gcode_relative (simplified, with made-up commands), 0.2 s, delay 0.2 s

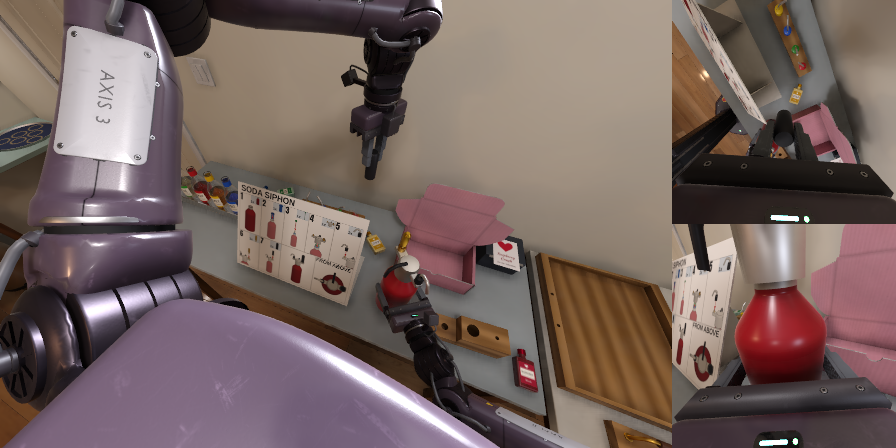R 432 17 108, 73 66 -17, 67 -74 0, 93. L 551 184 407, 0 1 -100, 92 -39 0, 26. Base. Camera 121 37 726, 53 31 -79, 49 -87 0

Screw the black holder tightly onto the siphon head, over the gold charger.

T1 G91 G1 X0.2 Y0.4 Z-0.1 A0.0 B0.0 C0.0 S82.6
T2 G91 G1 X-15.7 Y-40.9 Z-4.9 A-0.4 B-0.2 C19.9 S0.3
